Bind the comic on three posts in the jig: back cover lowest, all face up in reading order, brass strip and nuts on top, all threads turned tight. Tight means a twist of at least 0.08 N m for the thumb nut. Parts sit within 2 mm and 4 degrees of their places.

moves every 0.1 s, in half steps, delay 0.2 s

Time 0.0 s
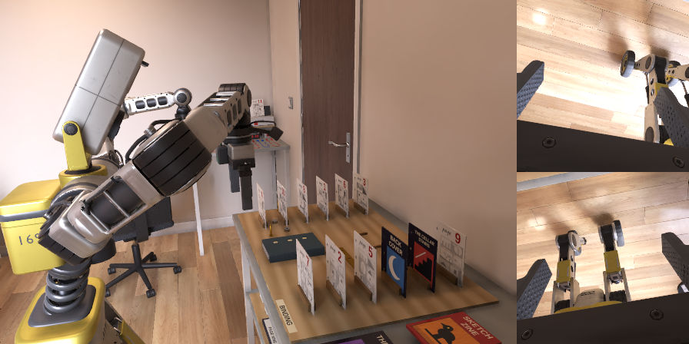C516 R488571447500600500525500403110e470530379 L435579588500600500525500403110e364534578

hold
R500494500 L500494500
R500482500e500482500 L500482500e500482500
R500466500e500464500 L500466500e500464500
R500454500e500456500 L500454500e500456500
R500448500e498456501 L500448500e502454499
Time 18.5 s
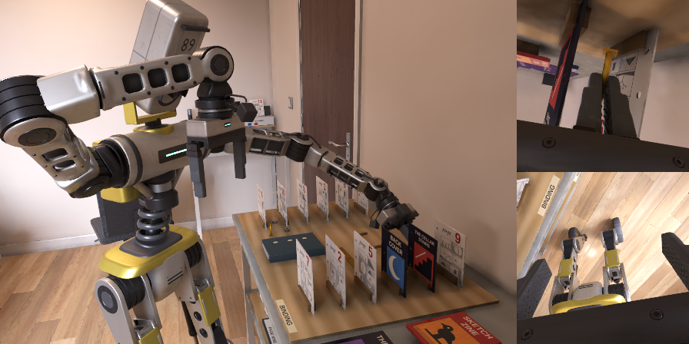C516 R481554420500600500445500416110e418512388 L609626495536556425590500543005e532566569

L488396504501508502500e492438530
L486396505500508500500e492446527
L483398507500512500500
L468410510500520500500
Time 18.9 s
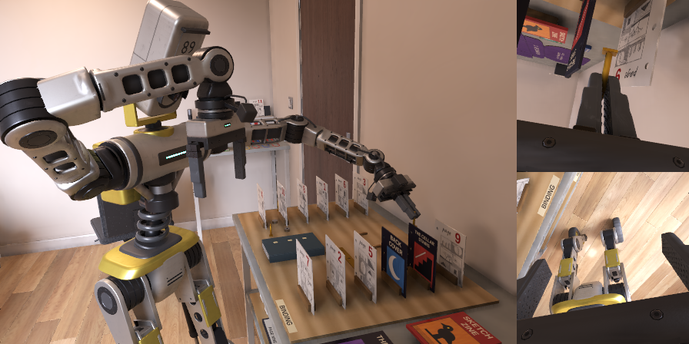C516 R481554420500600500445500416110e418512388 L606603497532556424592500538005e530553576

L454424515498528501500
L446446520498534501500
L440468522500536500500
L437486522500538500500
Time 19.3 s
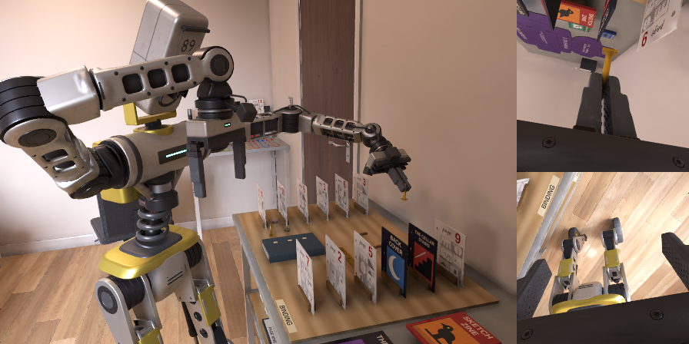C516 R481554420500600500445500416110e418512388 L597587500516556419598500520005e527548582

L438496523500538500500
L439500525498538501500
L439500525498538501500
L439500525500536500500
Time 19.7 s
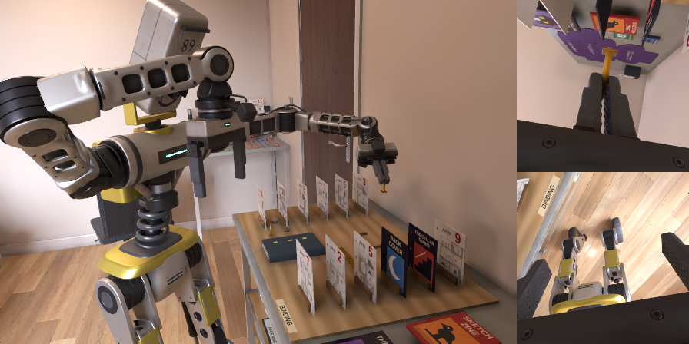C516 R481554420500600500445500416110e418512388 L583585505493556418600500491005e524549586

L444500524500534500500
L466500514500522500500
L489500505
hold
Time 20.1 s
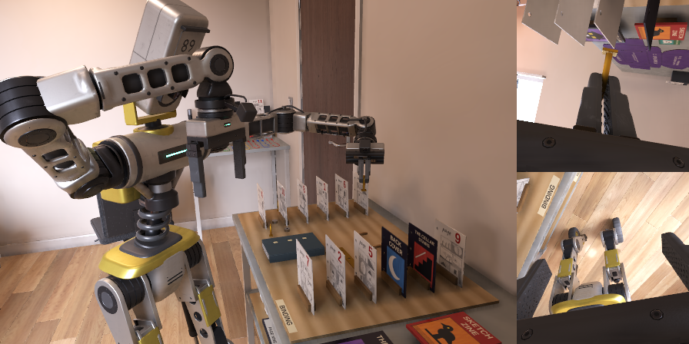C516 R481554420500600500445500416110e418512388 L572585510475556421595500470005e523549588

hold
L474500511500516500500e498494501
L448500524500532500500e496496505
L439500528500536500500e495498506
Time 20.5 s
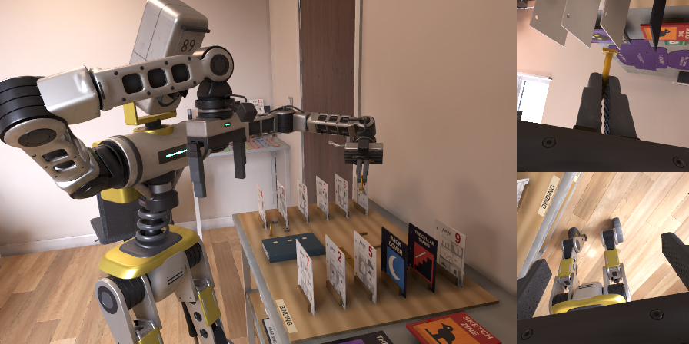C516 R481554420500600500445500416110e418512388 L570585511470556423593500464005e523549588

L439500528500536500500
L440500529500538500500
L440500529501538502500
L442500528501536502500
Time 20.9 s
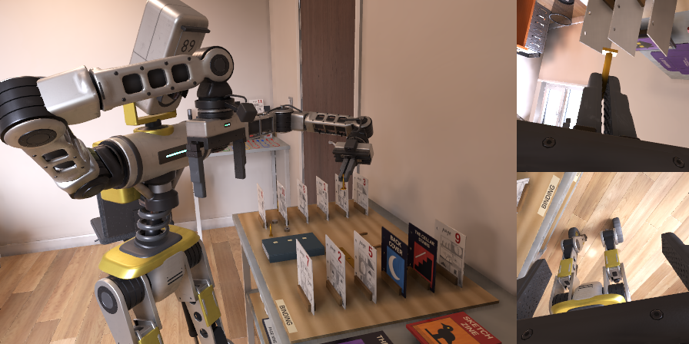C516 R481554420500600500445500416110e418512388 L556585518450556434580499440005e521549590

L443500530500536500500
L441500531500538500500
L441500531500538500500
L444504532500536500500
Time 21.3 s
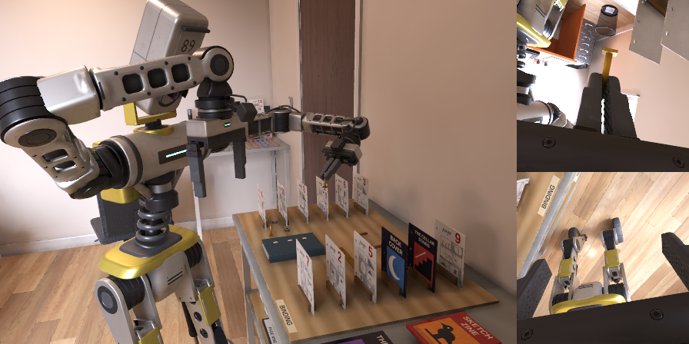C516 R481554420500600500445500416110e418512388 L545585523436556448563500422005e520549591

L444508532501536502500
L444518532501538502500
L444532532500536500500
L452558529500532500500
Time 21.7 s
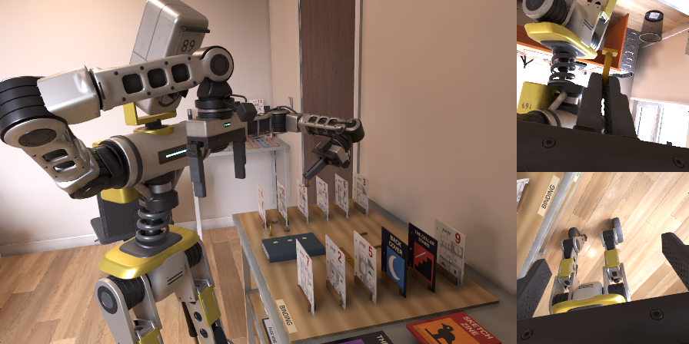C516 R481554420500600500445500416110e418512388 L531587531423556471535500406005e518550593

L462582522500526500500
L474596515500518500500e510508490
L482600510500512500500e516510484
L488602508502508499500e520510479
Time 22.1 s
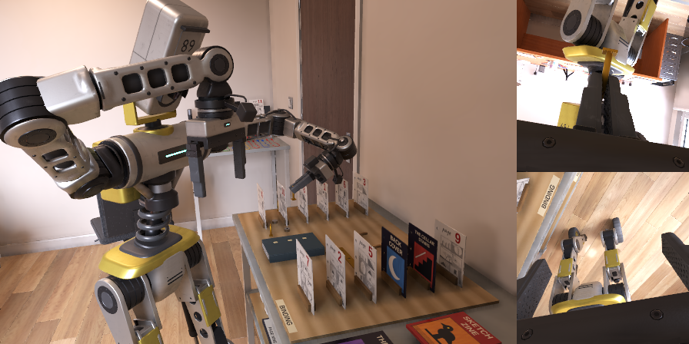C516 R481554420500600500445500416110e418512388 L522601536418556486517500401005e518552594

L490598507501508497500
L493584505
L497570502500502500500
L498550501
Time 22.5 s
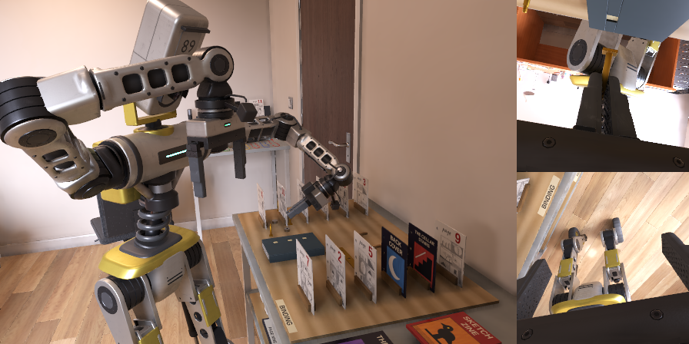C516 R481554420500600500445500416110e418512388 L519624538418556492510500400005e523556588

L500532500
L500518500
L500510500
L500506500
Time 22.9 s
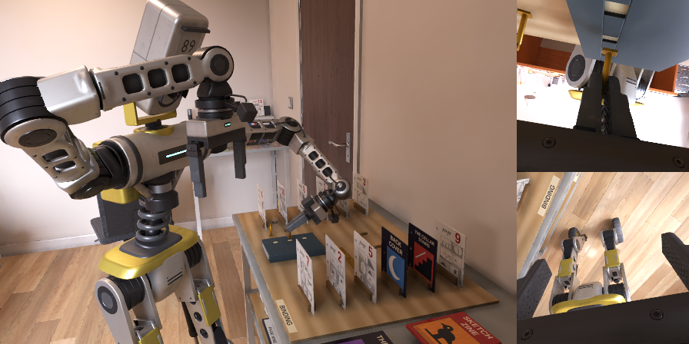C516 R481554420500600500445500416110e418512388 L519632538417556492509500400005e525559585

hold
hold
hold
L501504502
L501508504
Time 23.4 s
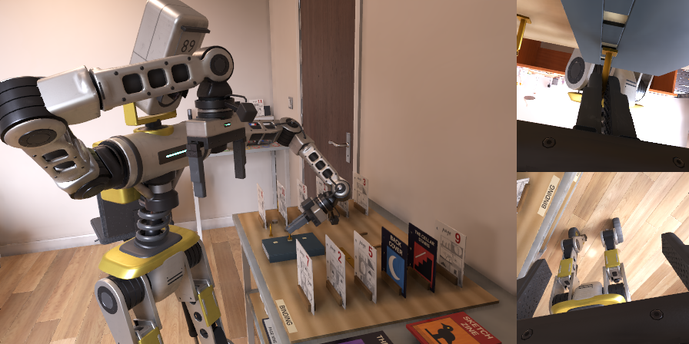C516 R481554420500600500445500416110e418512388 L519633538417556492510500400005e525559584

L499508503
L500506500
L500504500
hold
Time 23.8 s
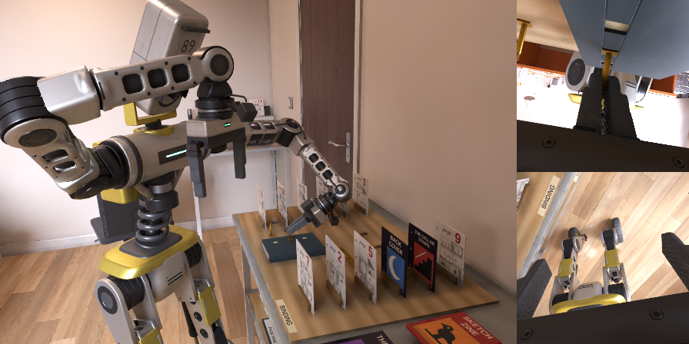C516 R481554420500600500445500416110e418512388 L519635538417556492510500400005e525560584

hold
L500500500500500500513
hold
hold
hold
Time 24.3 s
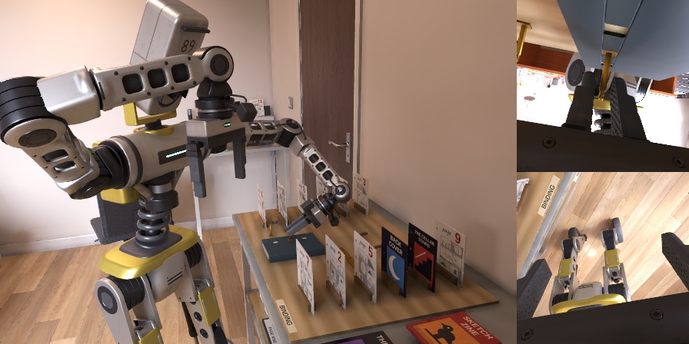C516 R481554420500600500445500416110e418512388 L519635538417556492510500400018e525560584

L506492501
L516478501
L533462499501500494500
L551450494501500487500
L560450488501502477522
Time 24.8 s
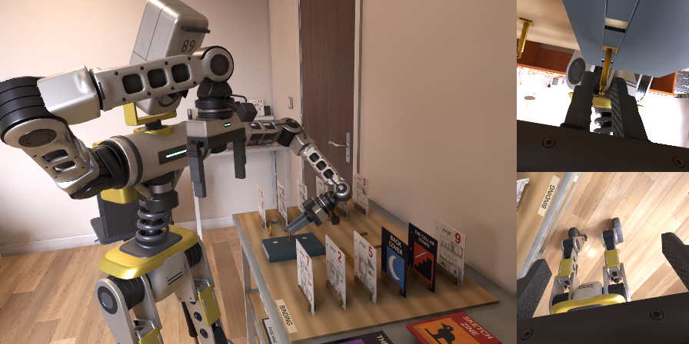C516 R481554420500600500445500416110e418512388 L522632538418556492510500400018e525558584

L561464482503502469500
L558474479503500466500
L558478479503500466500
L558478479503500466500e507480495
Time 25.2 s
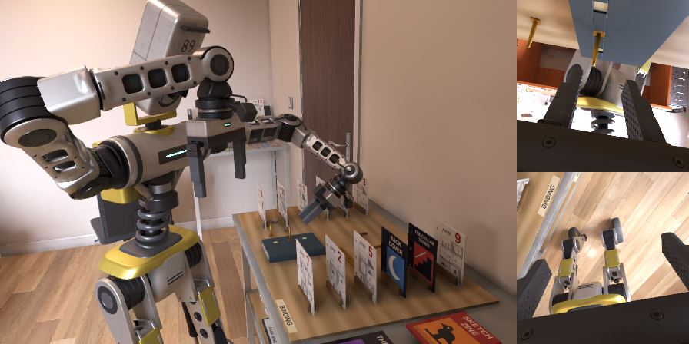C516 R481554420500600500445500416110e418512388 L533623536428569493509500400040e525555585

L557476477502502464500e504478492
L558476479502502464500
L560476478502500464500
L560474478502500464500
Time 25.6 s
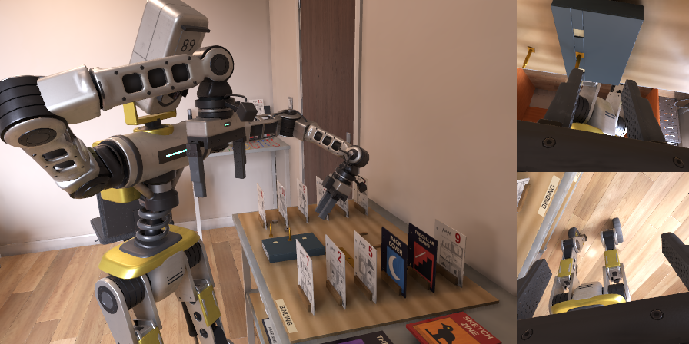C516 R481554420500600500445500416110e418512388 L546618531448585495508500400040e526551584

L560474478504500463500
L558474479505500465500
L558474479503500466500
L554474480502500467500
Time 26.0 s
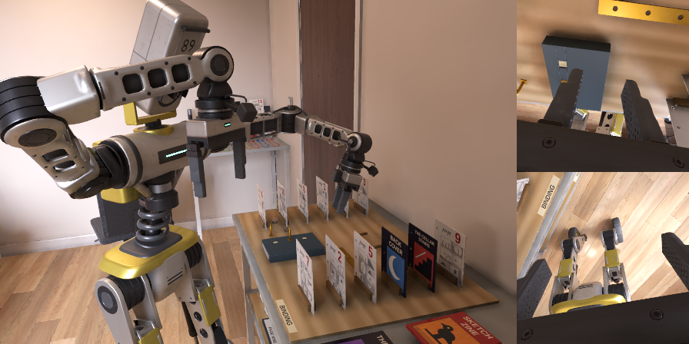C516 R481554420500600500445500416110e418512388 L559612526473596498508500400040e527548582

L546478483502502472500
L531486488502502482500
L514494495
hold
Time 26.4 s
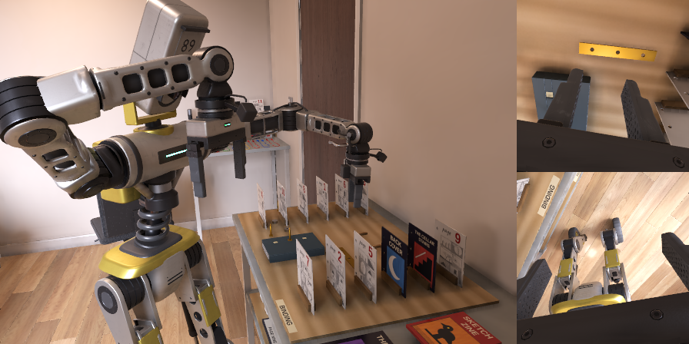C516 R481554420500600500445500416110e418512388 L571607522497600500507500400040e528546579

hold
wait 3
L498502501
hold
hold
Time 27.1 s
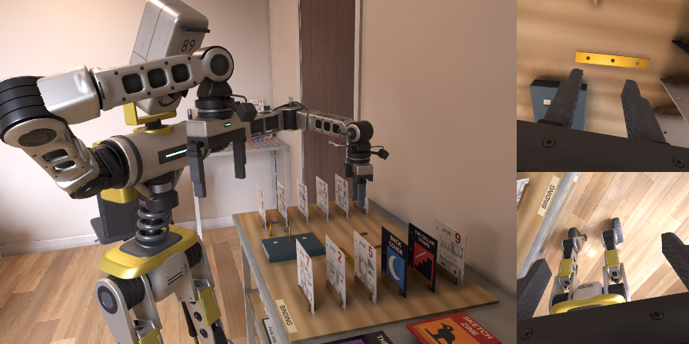C516 R481554420500600500445500416110e418512388 L573606522500600500507500400040e529545579

hold
B500500503
B500500511
B500500522
R501500502 L501500502 B500500534
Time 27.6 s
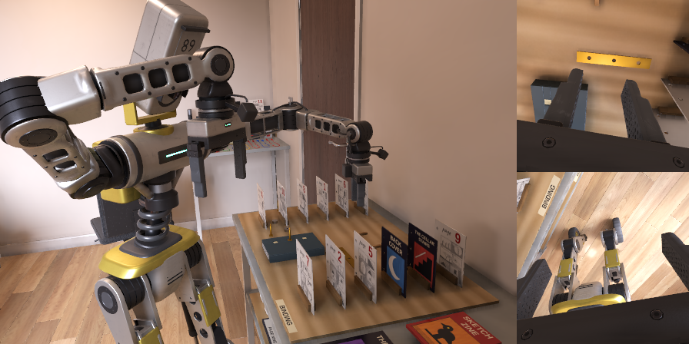C516 R482554421500600500446500416110e420512388 L572606524500600500508500400040e528545580

B500500544
R501500502 L499500503 B500500553
L499500503 B500500561
R501500502 L499500503500498500500 B500500568
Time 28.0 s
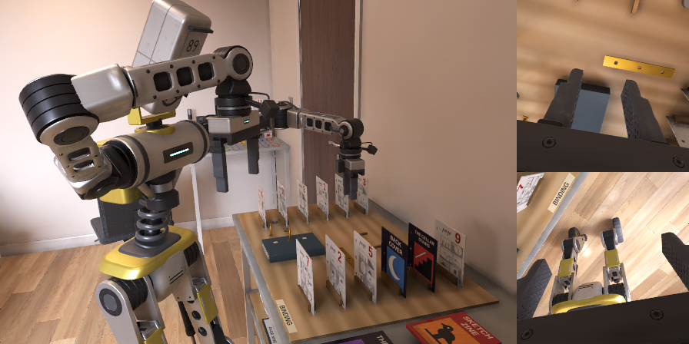C516 R493554429500600500458500409110e435512388 L568606543500600500521500402040e517545593

B500500573
B500500576
B500500577
B500500575
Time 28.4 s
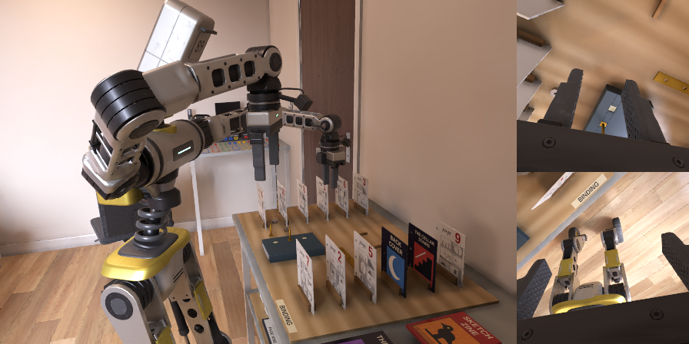C516 R505554444500600500476500403110e453512392 L558606570500600500540500408040e501546607

B500500573
B500500569
B500500562
B500500554
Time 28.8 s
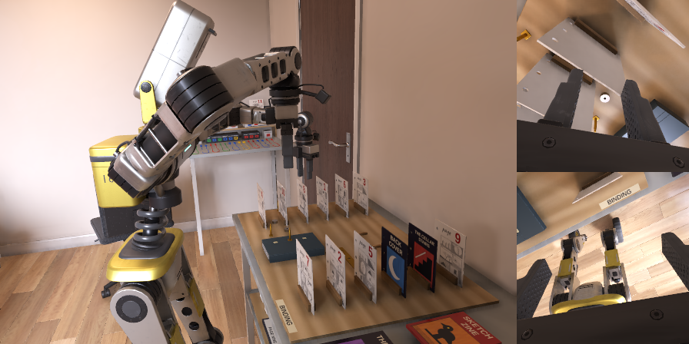C516 R518554467500600500501500400110e483512405 L536606602500600500562500422040e468546625

B500500546
L502500499 B500500536
B500500524
R501500497 Le502494499 B500500512
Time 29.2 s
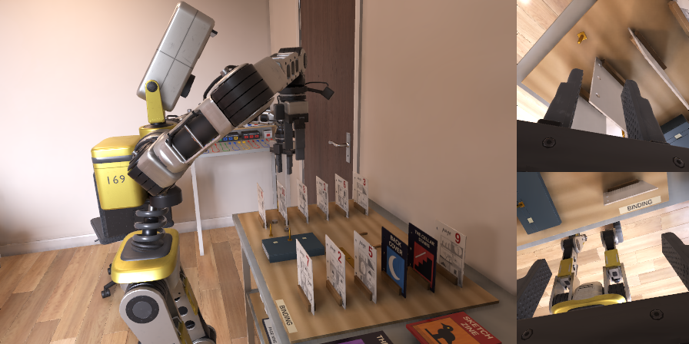C516 R521554480500600500514500401110e494512412 L522606616500600500572500431040e453546629

R499500496 L502500496500502500500
hold
hold
hold
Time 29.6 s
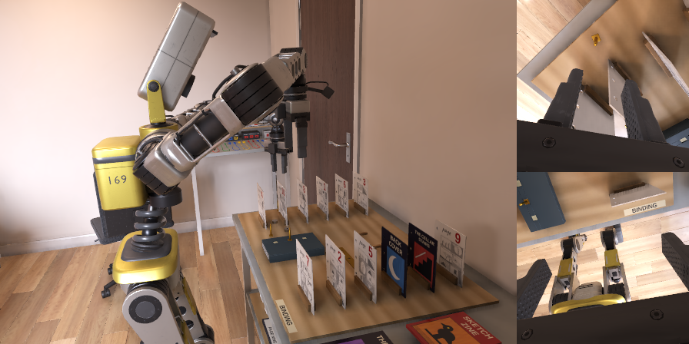C516 R522554482500600500517500402110e498512415 L519606619500600500574500432040e448545630

L497520502
L493542505500498500500
L490566510500496500500
L489580512500496500500
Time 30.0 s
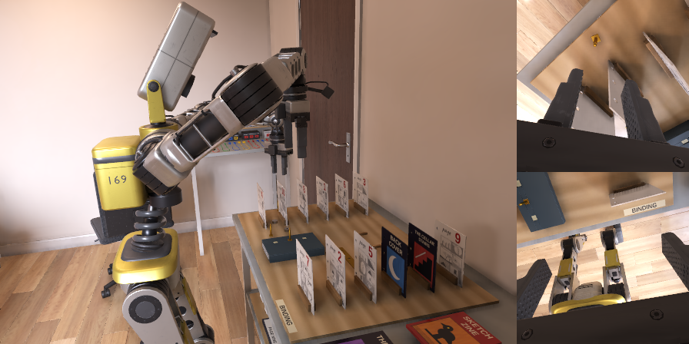C516 R522554482500600500517500402110e498512415 L518611619500600500574500433040e447546631

L491586508
L493582505
L497564502
L498540501
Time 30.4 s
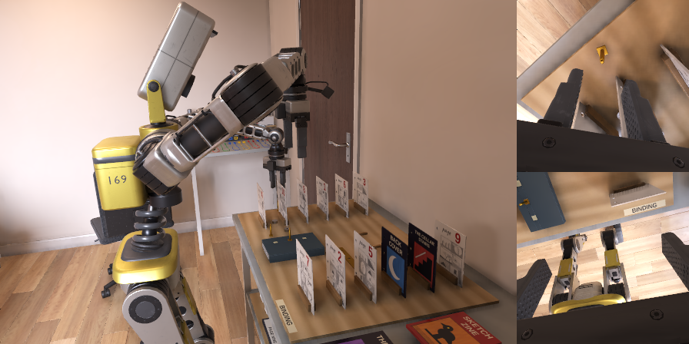C516 R522554482500600500517500402110e498512415 L516627621500600500575500434040e448550631

L500520500
L500506500
hold
hold
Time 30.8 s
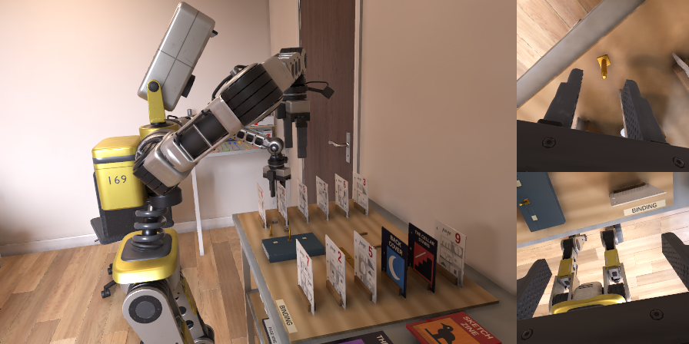C516 R522554482500600500517500402110e498512415 L516635621500600500575500434040e449553630

hold
hold
L503498501500498500500
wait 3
L499512498500500500480
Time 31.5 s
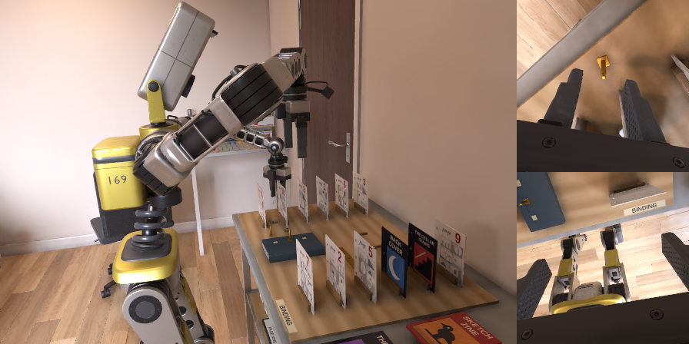C516 R522554482500600500517500402110e498512415 L516634621500600500576500435040e449553630

L499524498
L500530500
L503532501e514504495
L500528500
